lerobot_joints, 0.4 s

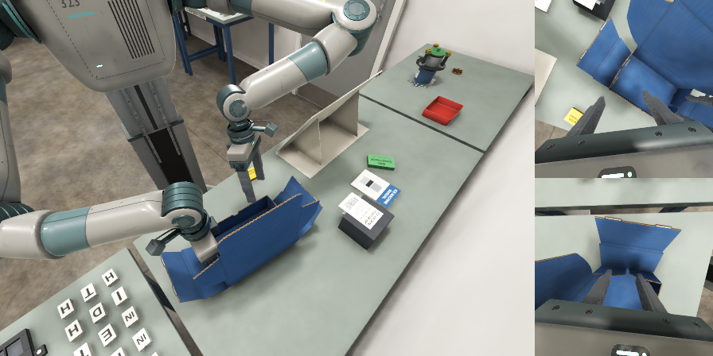R joints 56 19 -75 94 -124 94 -21, 571 -40 82, 2 0 -100, -100 -1 -2, 56. L joints 82 38 -111 132 -128 79 -35, 481 161 153, 27 2 -96, 67 -72 17, 89. Torso joints 907. Base. Camera 856 -40 723, -53 34 -78, 55 84 -1
{"right_j1.pos": 55.5, "right_j2.pos": 18.9, "right_j3.pos": -75.0, "right_j4.pos": 94.2, "right_j5.pos": -123.6, "right_j6.pos": 93.5, "right_j7.pos": -21.0, "right_grip.pos": 44, "left_j1.pos": 81.9, "left_j2.pos": 38.1, "left_j3.pos": -111.0, "left_j4.pos": 131.6, "left_j5.pos": -128.2, "left_j6.pos": 79.1, "left_j7.pos": -34.9, "left_grip.pos": 69, "t1.pos": 907.0, "forward.pos": 0.0, "left.pos": 0.0, "turn_left.pos": 0.0}

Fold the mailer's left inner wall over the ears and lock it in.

{"right_j1.pos": 54.9, "right_j2.pos": 18.8, "right_j3.pos": -75.5, "right_j4.pos": 93.9, "right_j5.pos": -124.1, "right_j6.pos": 93.0, "right_j7.pos": -21.0, "right_grip.pos": 45, "left_j1.pos": 83.4, "left_j2.pos": 57.5, "left_j3.pos": -103.9, "left_j4.pos": 121.7, "left_j5.pos": -110.2, "left_j6.pos": 71.2, "left_j7.pos": -23.5, "left_grip.pos": 76, "t1.pos": 905.7, "forward.pos": 0.0, "left.pos": 0.0, "turn_left.pos": 0.0}
